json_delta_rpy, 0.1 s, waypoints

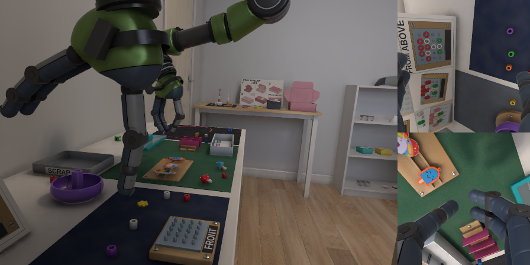R 516 -241 91, 2 -2 -100, 92 -40 2, 13, tips 0 -15 145, 12 14 147, -12 14 147. L 451 265 162, 50 0 -87, -87 0 -50, 126, tips 0 75 145, 12 -74 147, -12 -74 147. Base. Camera 257 520 233, 21 -96 -19, -97 -22 4

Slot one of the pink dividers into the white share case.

{"right": {"position": {"x": -7.2, "y": -22.8, "z": -4.8}, "rotation": {"roll": -0.5, "pitch": -0.5, "yaw": -12.5}, "thumb": {"thumb_x": 0.0, "thumb_y": -0.3, "thumb_z": 0.1}, "index": {"index_x": 0.0, "index_y": 0.0, "index_z": -0.6}, "middle": {"middle_x": 0.0, "middle_y": 0.0, "middle_z": -0.6}}, "left": {"position": {"x": 0.3, "y": 0.6, "z": -0.2}}, "base": {"forward": -0.1, "left": 0.1, "turn_left": 0.0}}
